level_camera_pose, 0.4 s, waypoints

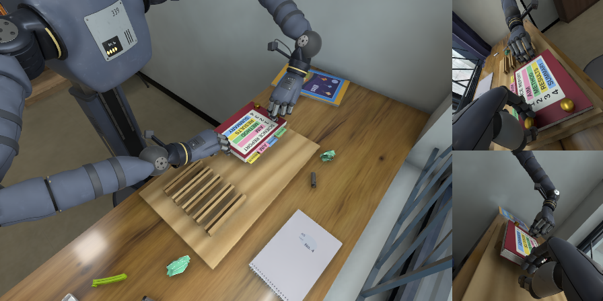R -41 584 470, 40 87 30, 69 -50 52, 8, tips 15 35 124, 21 58 125, 4 59 125, -12 59 122, -28 61 109. L 150 559 594, -1 100 0, 58 1 81, 16, tips 16 -31 124, 24 -60 126, 6 -62 125, -10 -40 66, -21 -39 59. Camera 630, -2 78 62, 100 3 0
R490646367540587530569450552008t500500500i500500500m500500500r500500500l500500500 L537640398499600500558501581016t500500500i500500500m500500500r500500500l500500500

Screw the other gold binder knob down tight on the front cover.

L538640398499600500558501581000t503468486i497517492m499517492r500500495l501500496
